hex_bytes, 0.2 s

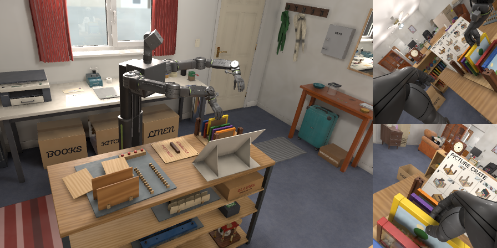R 313 884 1733, 16 98 11, 58 0 -82, 9, tips 12 28 104, 18 50 105, 4 50 106, -10 49 102, -22 48 92. L 472 764 2010, 5 98 -20, -24 21 95, 81, tips 13 10 103, 18 -89 104, 3 -90 105, -11 -90 102, -24 -88 86. Base. Camera 1079, 4 48 87, 100 -9 0

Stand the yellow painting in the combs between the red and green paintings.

7E37FC894800800800FFF80E7FE7FD800800800800800800800800800800800800800800800800800800000800800800800800800800800800800800800800800800800800800
